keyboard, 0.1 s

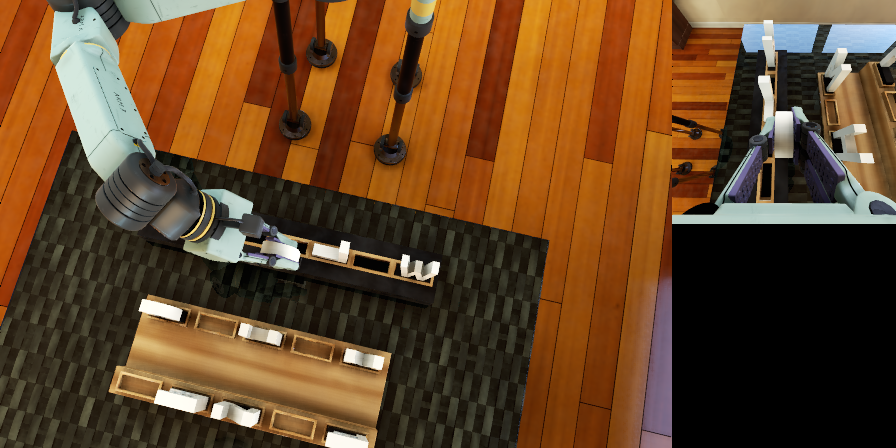R -73 868 168, 63 77 -14, -23 0 -97, 17. Base. Camera 1745, 1 97 24, 100 -1 0

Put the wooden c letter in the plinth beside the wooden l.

> w1 x17
